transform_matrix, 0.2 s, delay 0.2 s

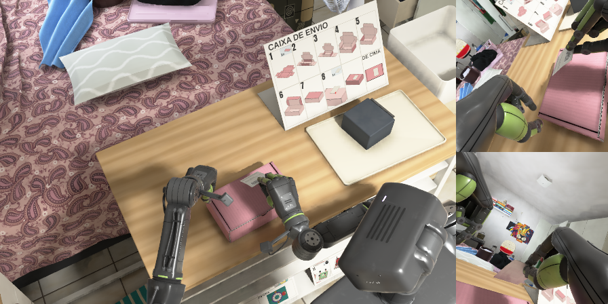R 488 -60 167, 86 -12 -49, 47 -20 86, 0, tips 16 40 123, 17 49 125, 6 45 62, -10 43 56, -22 41 51. L 548 71 154, 3 -5 -100, -61 79 -6, 7, tips 15 -31 124, 15 -62 126, 6 -44 74, -10 -40 66, -21 -39 59. Base. Camera -94 403 1347, 49 -31 -81, -59 -80 -5
right matrix: 0.199 0.468 0.861 0.488 0.973 -0.201 -0.115 -0.060 0.119 0.861 -0.495 0.167; gripper: 0.000; thumb: 0.016 0.040 0.123; index: 0.017 0.049 0.125; middle: 0.006 0.045 0.062; ring: -0.010 0.043 0.056; little: -0.022 0.041 0.051
left matrix: -0.790 -0.612 0.028 0.548 -0.612 0.789 -0.051 0.071 0.009 -0.058 -0.998 0.154; gripper: 0.007; thumb: 0.015 -0.031 0.124; index: 0.015 -0.062 0.126; middle: 0.006 -0.044 0.074; ring: -0.010 -0.040 0.066; little: -0.021 -0.039 0.059
base: 0.000 0.000 0.000

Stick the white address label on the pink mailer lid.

right matrix: 0.198 0.468 0.861 0.496 0.973 -0.201 -0.114 -0.068 0.120 0.861 -0.495 0.129; thumb: 0.020 0.054 0.118; index: 0.020 0.033 0.118; middle: 0.006 0.045 0.063; ring: -0.011 0.042 0.056; little: -0.021 0.041 0.051
left matrix: -0.824 -0.565 0.030 0.553 -0.566 0.823 -0.052 0.009 0.005 -0.059 -0.998 0.149; gripper: 0.000; thumb: 0.015 -0.036 0.124; index: 0.016 -0.056 0.126
